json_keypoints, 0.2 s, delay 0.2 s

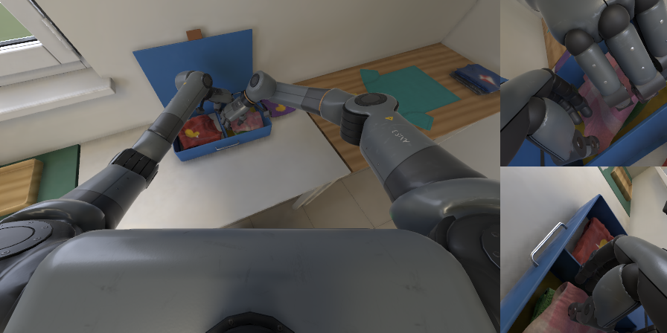R 610 68 75, 23 9 -97, -35 94 0, 26, tips 17 26 123, 25 68 125, 6 68 125, -14 68 121. L 696 111 73, 20 1 -98, -34 94 -6, 26, tips 17 -26 123, 25 -68 125, 6 -69 125, -14 -68 121. Base. Head 0 63. Camera 113 0 645, 45 0 -89, 0 -100 0
{"right": {"points": [582.5, 57.2, 191.6, 618.5, 46.2, 75.3, 602.3, 89.4, 75.4], "thumb": [16.7, 25.6, 123.3], "index": [25.5, 68.5, 124.9], "middle": [5.6, 68.2, 124.5], "ring": [-14.5, 68.0, 120.6]}, "left": {"points": [671.4, 109.3, 190.1, 687.9, 132.5, 71.3, 703.6, 89.0, 74.0], "thumb": [17.1, -25.6, 123.2], "index": [25.4, -68.2, 125.0], "middle": [5.6, -68.6, 124.5], "ring": [-14.5, -67.9, 120.8]}, "base": [0.0, 0.0, 0.000], "head": [-0.002, 1.099]}

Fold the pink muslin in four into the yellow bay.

{"right": {"points": [581.4, 55.5, 207.2, 617.4, 44.5, 90.9, 601.2, 87.7, 90.9], "thumb": [16.6, 25.8, 123.2], "index": [25.0, 68.4, 124.9], "middle": [5.6, 68.8, 124.1], "ring": [-14.6, 68.0, 120.6]}, "left": {"points": [670.7, 109.3, 206.6, 687.2, 132.4, 87.7, 702.8, 89.1, 90.4], "thumb": [16.9, -24.9, 123.2], "index": [25.3, -68.1, 125.0], "middle": [5.6, -68.5, 124.6], "ring": [-14.5, -68.0, 120.8]}}
